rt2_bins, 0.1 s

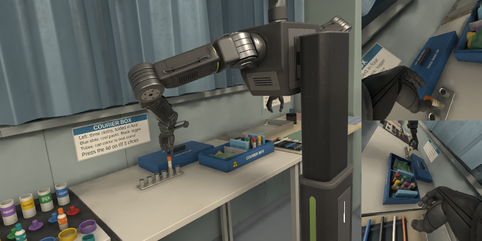R 301 -397 205, 0 1 -100, 70 72 0, 32, tips 13 17 105, 18 62 105, 4 62 105, -11 62 102, -23 63 92. L 467 221 120, 1 -1 -100, -87 50 -1, 33, tips 12 -17 104, 18 -62 106, 3 -62 105, -10 -63 102, -23 -64 92. Base. Camera -464 921 473, 76 -63 -19, -65 -75 -10

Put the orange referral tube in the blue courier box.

0 128 128 128 128 128 128 153 128 128 128 128 128 128 128 128 128 128 128 128 128 128 128 128 129 123 128 128 128 150 128 128 128 128 128 128 128 128 128 128 128 128 128 128 128 128 128 128
